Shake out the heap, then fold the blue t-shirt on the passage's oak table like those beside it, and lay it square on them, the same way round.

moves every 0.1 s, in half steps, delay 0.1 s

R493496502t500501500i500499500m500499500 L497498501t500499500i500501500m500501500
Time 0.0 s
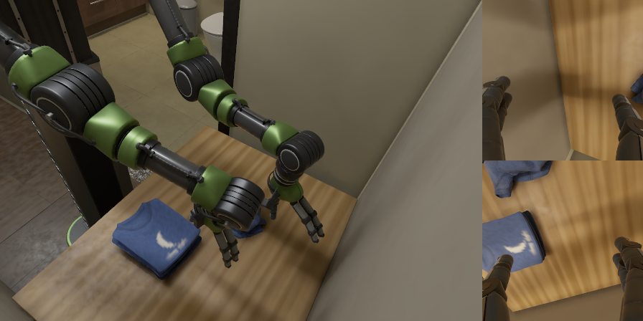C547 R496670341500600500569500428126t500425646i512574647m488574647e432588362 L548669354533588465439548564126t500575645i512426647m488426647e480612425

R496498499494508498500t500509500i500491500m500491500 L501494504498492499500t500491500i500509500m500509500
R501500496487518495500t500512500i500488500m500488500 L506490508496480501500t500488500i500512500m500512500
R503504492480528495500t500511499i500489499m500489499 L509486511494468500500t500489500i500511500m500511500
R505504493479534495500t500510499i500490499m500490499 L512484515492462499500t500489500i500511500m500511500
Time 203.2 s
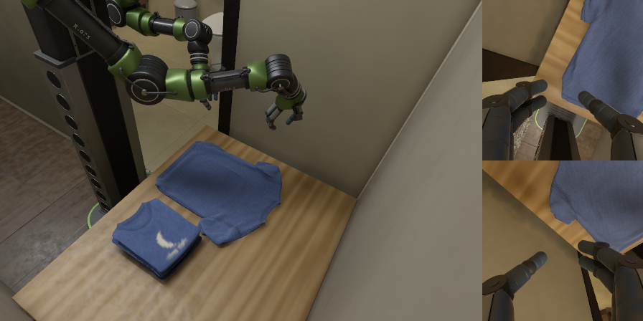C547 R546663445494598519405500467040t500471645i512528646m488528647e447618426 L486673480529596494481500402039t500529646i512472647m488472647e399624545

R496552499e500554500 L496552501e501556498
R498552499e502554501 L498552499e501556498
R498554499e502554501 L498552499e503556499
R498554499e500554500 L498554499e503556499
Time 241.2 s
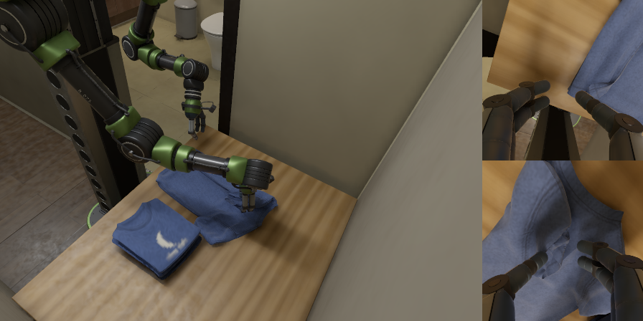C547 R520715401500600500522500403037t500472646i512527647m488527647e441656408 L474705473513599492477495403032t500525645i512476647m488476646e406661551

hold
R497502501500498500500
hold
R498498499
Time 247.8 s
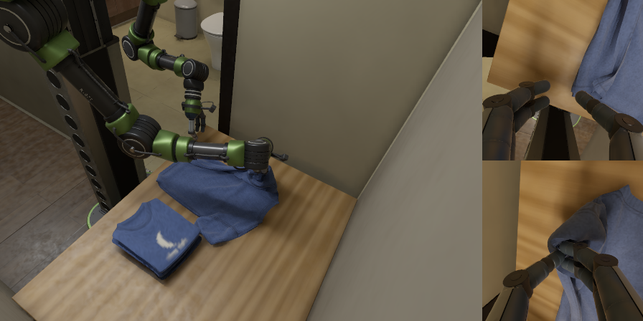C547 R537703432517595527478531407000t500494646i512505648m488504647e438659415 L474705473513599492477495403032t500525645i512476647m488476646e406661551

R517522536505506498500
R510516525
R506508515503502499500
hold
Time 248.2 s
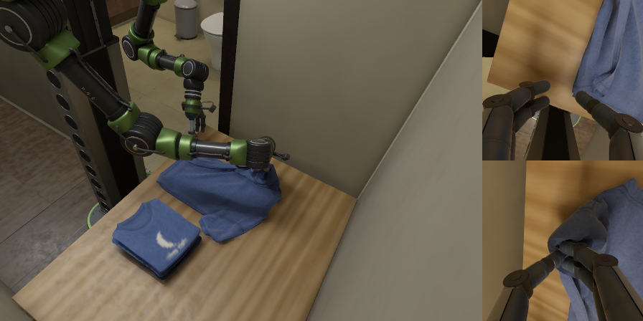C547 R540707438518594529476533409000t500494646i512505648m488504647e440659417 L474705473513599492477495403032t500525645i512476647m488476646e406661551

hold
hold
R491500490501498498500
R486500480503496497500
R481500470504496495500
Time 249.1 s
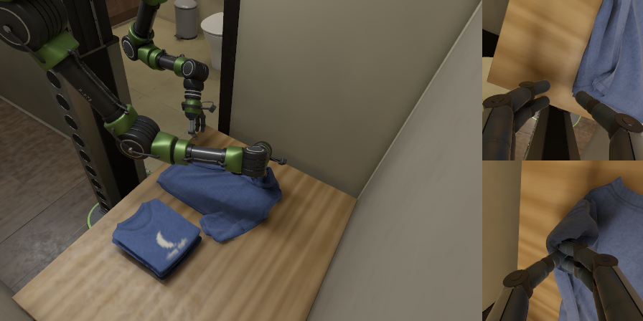C547 R537707432520593532479536409000t500494646i512505648m488504647e437660414 L474705473513599492477495403032t500525645i512476647m488476646e406661551

R484506473508494496500
R485510476508494496500
R486514474508494496500
R485516476508492496500
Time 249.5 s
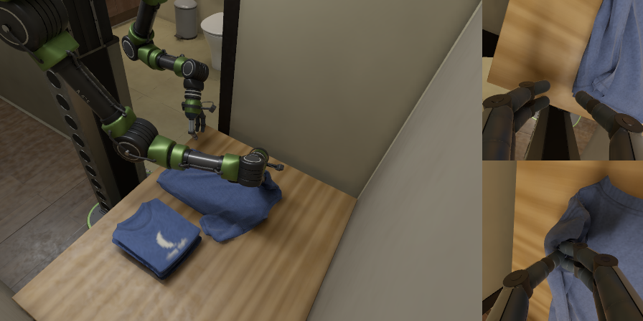C547 R535709428521591536483540410000t500494646i512505648m488504647e436660412 L474705473513599492477495403032t500525645i512476647m488476646e406661551

R485518476510494497500
R487520476510494497500
R487522476507494498500
R491516484505496498500
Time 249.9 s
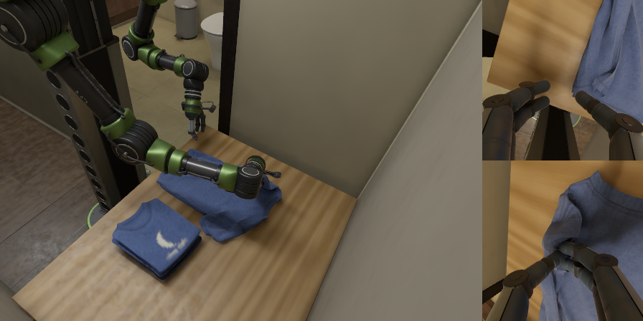C547 R532713424521588542488545412000t500494646i512505648m488504647e436660409 L474705473513599492477495403032t500525645i512476647m488476646e406661551

hold
hold
R498498499
hold
hold
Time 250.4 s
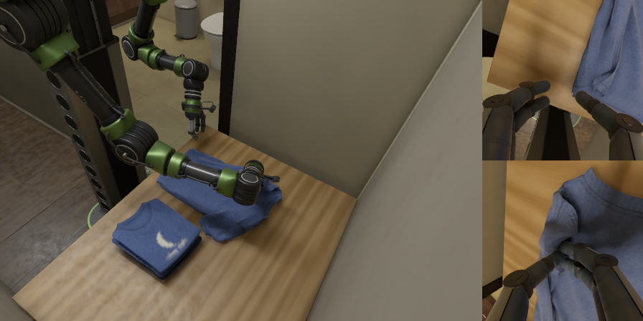C547 R532714423521588543489546412000t500494646i512505648m488504647e436660408 L474705473513599492477495403032t500525645i512476647m488476646e406661551

hold
R494502494500498500500
R492506487501496498500
R489510482
R488510481501496496500
R488510481501496496500
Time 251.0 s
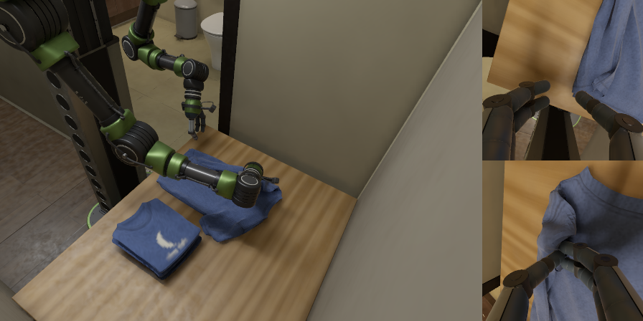C547 R531715421521587544490546412000t500494646i512505648m488504647e437659407 L474705473513599492477495403032t500525645i512476647m488476646e406661551

R487510483501496496500
R490506486
hold
hold
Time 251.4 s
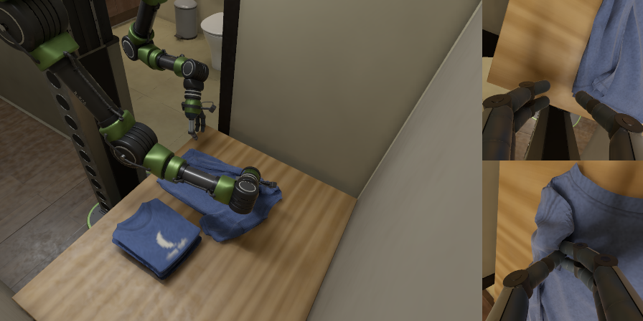C547 R529716418522587545493547412000t500494646i512505648m488504647e436659406 L474705473513599492477495403032t500525645i512476647m488476646e406661551

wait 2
Rt500517490i500485492m500487493
R499496502t500503495i500498496m500500497
R499494502t500487499i500514499m500515500
Rt500481500i500519499m500520500
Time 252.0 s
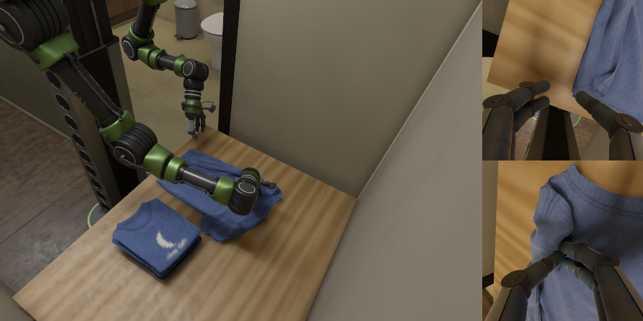C547 R529716417522587545493547412000t500493644i512506646m488505646e436659406 L474705473513599492477495403032t500525645i512476647m488476646e406661551

R498494499t500481502i500519501m500519501
R498494499t500491500i500510500m500510500
R498494499t500497500i500503500m500503500
R497494501
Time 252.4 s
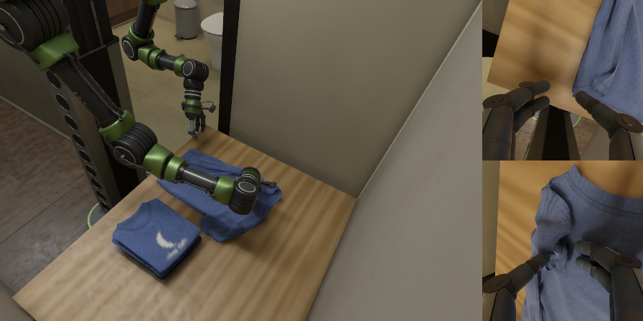C547 R529716417522587545493547412032t500475645i512524646m488524646e436659406 L474705473513599492477495403032t500525645i512476647m488476646e406661551

hold
R497496501
hold
hold
R495480490497508503500
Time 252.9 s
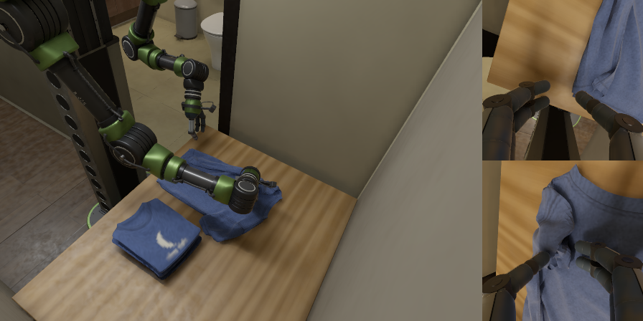C547 R529715418522587545493547412032t500475645i512524646m488524646e436659406 L474705473513599492477495403032t500525645i512476647m488476646e406661551

R488462479494516506500
R479444463492522510500
R470440453492524510500
R465440448494528513500
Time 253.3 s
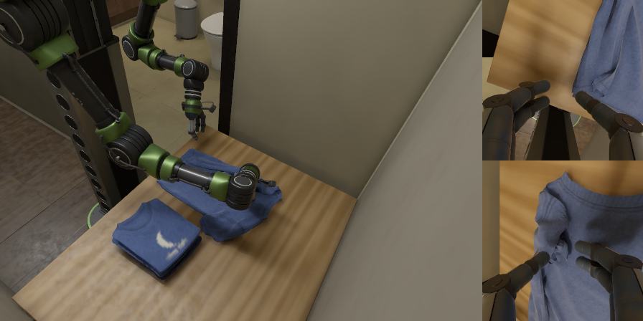C547 R527708413522589539482543412032t500475645i512524646m488524646e431662406 L474705473513599492477495403032t500525645i512476647m488476646e406661551

R462446445495530515500
R458448439496532518500
R452448431498532518500
R445446422498532518500
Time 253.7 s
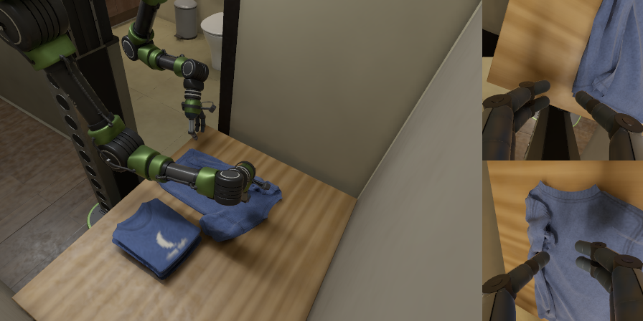C547 R520699402520592533463539415032t500475645i512524646m488524646e425665406 L474705473513599492477495403032t500525645i512476647m488476646e406661551

R443448421497530516500
R455462440498522512500
R473480467
hold
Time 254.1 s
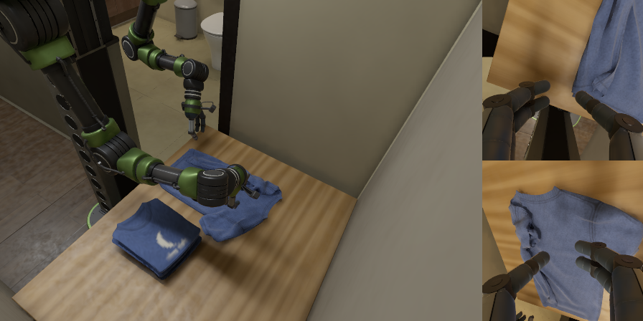C547 R513693392518594530449535421032t500475645i512524646m488524646e421666403 L474705473513599492477495403032t500525645i512476647m488476646e406661551

hold
hold
hold
hold
B500496500
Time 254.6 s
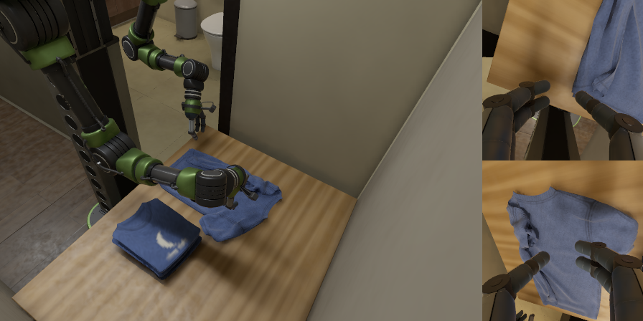C547 R513693391517594530449534421032t500475645i512524646m488524646e421666403 L474705473513599492477495403032t500525645i512476647m488476646e406661551

B501484500
B502471500
B502466500
B501472500
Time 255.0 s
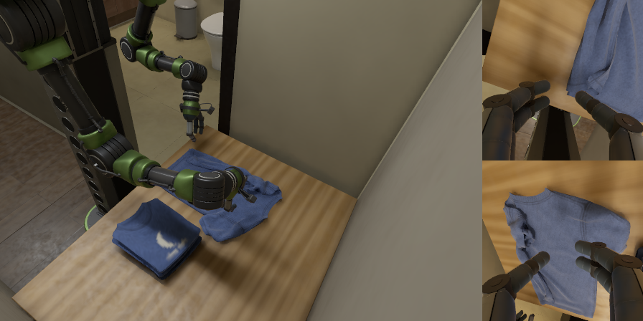C547 R509693385517594529449534421032t500475645i512524646m488524646e417666394 L471705467513599492477495403032t500525645i512476647m488476646e402661543

hold
hold
hold
hold
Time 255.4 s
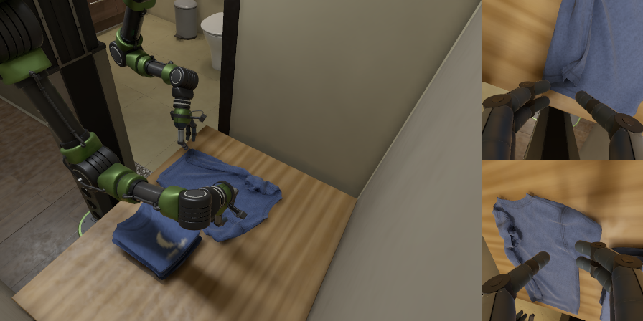C547 R505693378518594530449535422032t500475645i512524646m488524646e415666391 L467705460514599493477496403032t500525645i512476647m488476646e399661539

hold
hold
hold
hold
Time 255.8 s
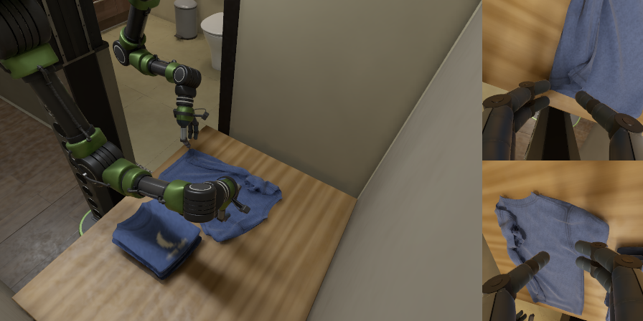C547 R506693380517594530449534421032t500475645i512524646m488524646e415666392 L468705462513599492477496403032t500525645i512476647m488476646e400661539

hold
hold
hold
hold
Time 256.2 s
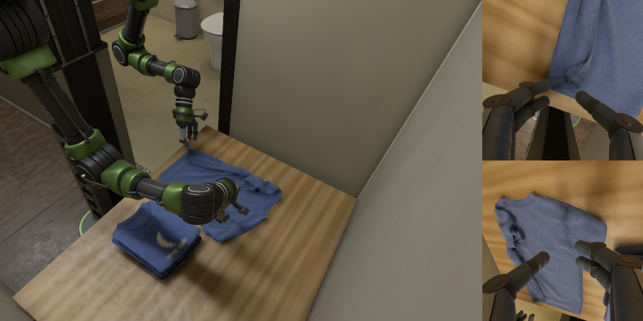C547 R506693380517594530449534421032t500475645i512524646m488524646e415666392 L468705462513599492477495403032t500525645i512476647m488476646e400661539

hold
R503504510503500499500t500504500i500496500m500495500 L522492491497490501500t500495500i500505500m500504500
R508508520505500498500 L546484484493480502500
R511512529506500496500t500504500i500496500 L567480477491472501500t500495500i500505500m500504500
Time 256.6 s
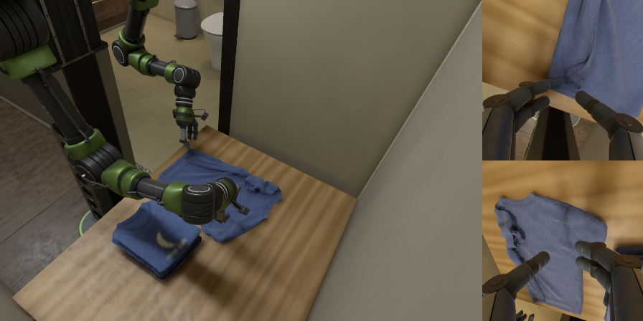C547 R507693380518594530449535421031t500475645i512523646m488523646e415666392 L468705461513599492478495403030t500524645i512477647m488477646e400661539

R513514530506500494500t500504500i500496500m500495500 L574480475491468501500t500495500i500505500m500504500
R513516530506498494500t500504500i500496500 L576482471491468501500t500495500i500505500m500504500
R513514530506498494500t500504500i500496500m500495500 L576486471490468503500t500495500i500505500m500504500
R512514532508498494500t500504500i500496500m500495500 L578488470490468503500t500495500i500505500m500504500
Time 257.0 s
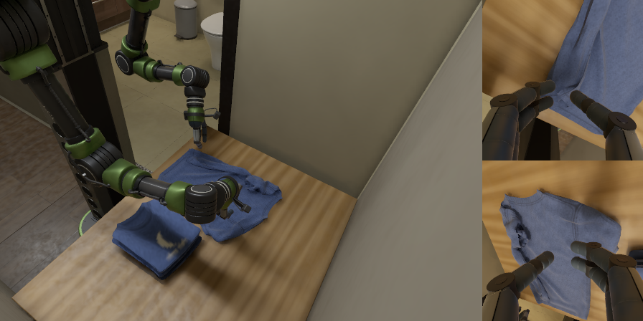C547 R509695385520592534450539423018t500481645i512518646m488517646e415667393 L482702456513599489497490401016t500517645i512484647m488482646e407667528

R512514532508500494500t500504500i500496500m500495500 L579492468490468503500t500495500i500505500m500504500
R514516532508500494500t500504500i500496500m500495500 L581494469491468501500i500504500m500504500
R514514532506500494500t500504500i500496500m500495500 L579496466491468501500m500504500
R513514530506498494500t500504500i500495500m500495500 L582496465490468503500t500498499i500502499m500501500
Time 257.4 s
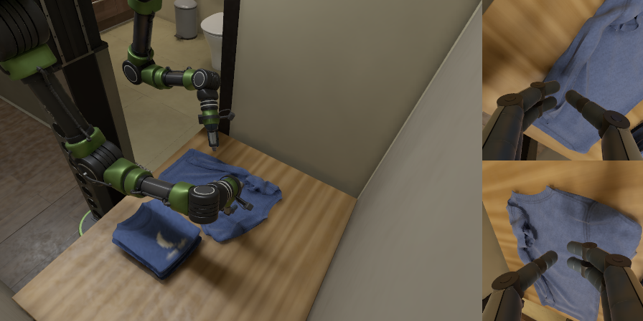C547 R511698390522590537452544424010t500486645i512514646m488512647e414667394 L493701452513598487513485402007t500512645i512489647m488486646e413671522

R513514530506498494500t500504500i500495500m500495500 L582500465492470506500t500493497i500505498m500504498
R513514530508498494500t500504500i500495500m500495500 L585504464491470507500t500501500i500501500m500502500
R513514530508500496500t500504500i500495500 L585510462491470507500t500502501i500499501
R513514530508500496500t500504500i500496500 L586514460491470507500
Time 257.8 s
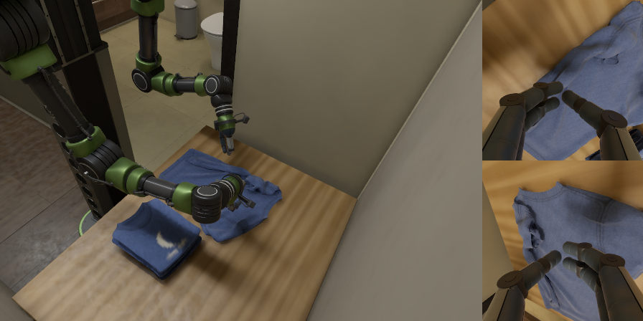C547 R514700395525588541454548425000t500490645i512508647m488506647e414667396 L507701446513598485531481407000t500508644i512492646m488490645e424674515

R513514530506500494500t500504498i500497498m500496498 L586518460491470507500
R512514532506500494500t500510495i500492496m500491496 L586520460489472507500
R512516532506500494500t500516491i500487494m500487493 L588524459489472507500
R512514532506498494500t500510495i500492497m500492496 L589528457491470507500
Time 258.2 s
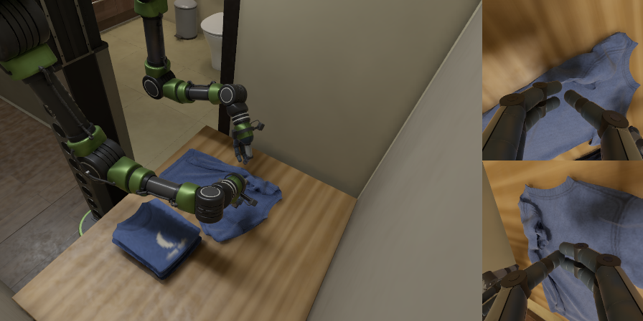C547 R517703400527585545455553428000t500495644i512503645m488502646e414668397 L523704438510598481548478415003t500511645i512490647m488490646e438675506

R514514528506498494500t500502499i500499500m500497499 L585528457492472506500
R510510520t500499501i500501501m500500501 L561520470494480504500
R504504512 L533510484
Rm500499500
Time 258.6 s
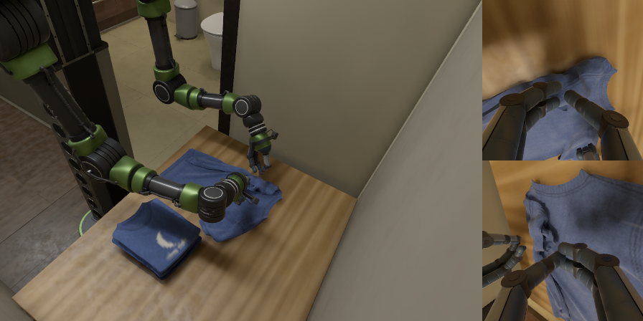C547 R519705404529583548457556429000t500495644i512503646m488503646e415668398 L535708432509597478560477423003t500511645i512490647m488490646e446675501

Rm500499499
hold
hold
R508508513502500501500 L492512504508498503500
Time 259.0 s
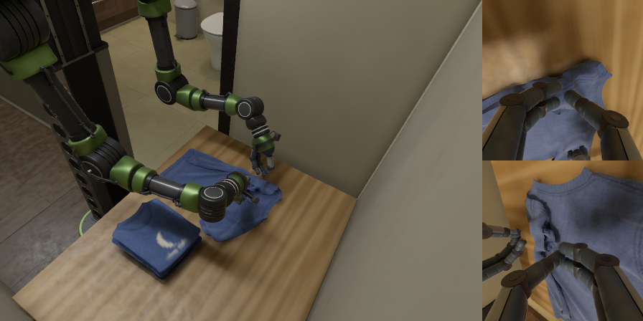C547 R519705405529583548458556429000t500494645i512504646m488503646e415668398 L537709432510597478561477425003t500511645i512490647m488490646e447674501

R516518527m500498499 L488524511514496507500
R521522537 L485532512520494509500
R521520537 L488532511520494509500
R521514532 L492526506514494507500
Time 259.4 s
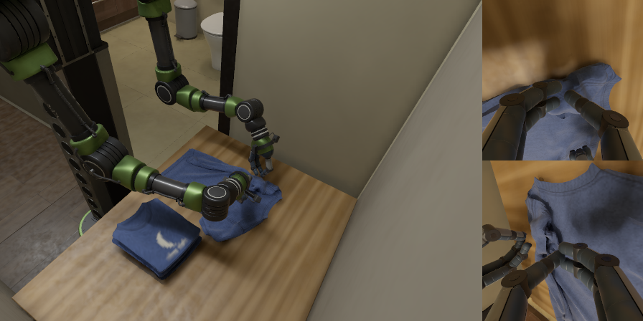C547 R522708409529582549457557429000t500494645i512504646m488503646e417667399 L535713433507599486564485424003t500511645i512490647m488490646e448674500

R518510527 L495522502
R517504525 L497518501
R515502524 L497518501
R516500522 L497516501
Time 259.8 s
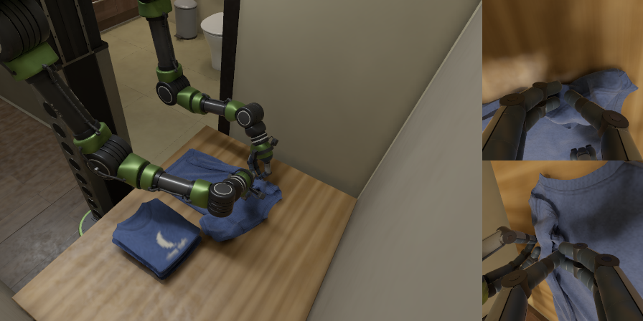C547 R525710413529582549457557429000t500494645i512504646m488503646e419666400 L535717434504599491566490425003t500511645i512490647m488490646e449674499

R514500520 L497514501
R510500514
hold
hold
